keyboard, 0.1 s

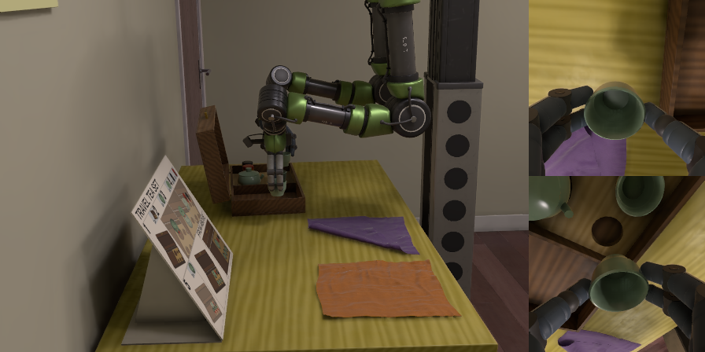R 38 499 1982, 24 96 -15, 75 -9 65, 42, tips 0 -29 145, 12 29 146, -12 31 146. L 17 501 1691, 0 100 0, 7 0 100, 41, tips 0 29 145, 12 -29 147, -12 -30 146. Base. Camera 619, -1 27 96, 100 3 0

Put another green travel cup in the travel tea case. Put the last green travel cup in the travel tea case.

R> a1 f2 x15 L> x15
